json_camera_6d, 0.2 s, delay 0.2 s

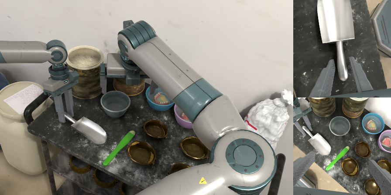R -53 -25 938, -13 38 91, 99 1 13, 128. L -305 71 1218, 1 87 49, -51 43 -75, 35. Camera 961, 10 -70 -70
{"right": {"position": [-0.053, -0.025, 0.938], "rotation": [-0.037, -0.923, 0.382, 0.991, 0.015, 0.133], "gripper": 0.128}, "left": {"position": [-0.305, 0.071, 1.218], "rotation": [0.861, 0.240, -0.448, -0.508, 0.425, -0.749], "gripper": 0.035}}

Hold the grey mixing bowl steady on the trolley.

{"right": {"position": [-0.053, -0.025, 0.938], "rotation": [-0.038, -0.923, 0.383, 0.991, 0.015, 0.133], "gripper": 0.128}, "left": {"position": [-0.306, 0.070, 1.217], "rotation": [0.814, -0.051, -0.579, -0.508, 0.422, -0.751], "gripper": 0.035}}
